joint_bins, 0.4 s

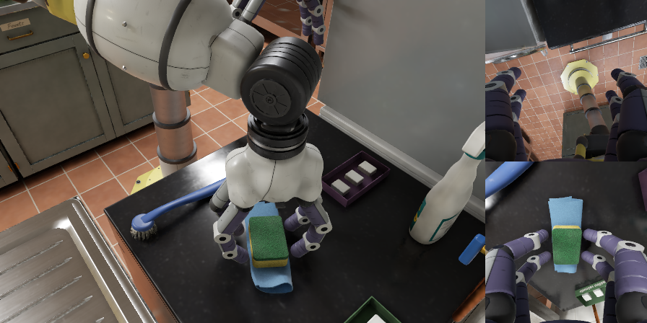R joints 109 -2 -125 53 -53 76 151, 861 -8 882, 1 -1 -100, 28 96 0, 78, tips 29 -52 234, 29 52 234, -29 52 234, -29 -51 234. L joints -25 147 48 133 133 -63 159, 413 220 1027, 0 0 -100, 0 -100 0, 202, tips 29 117 235, 29 -117 234, -29 -117 234, -29 117 234. Torso joints 548. Camera 1205 -209 1467, -66 28 -70, 39 92 0

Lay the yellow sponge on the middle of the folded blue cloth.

129 128 128 128 128 129 128 107 128 128 128 128 128 128 128 128 128 128 128 128 128 128 128 128 128 128 128 255 128 128 128 128 128 128 128 128 128 128 128 128 128
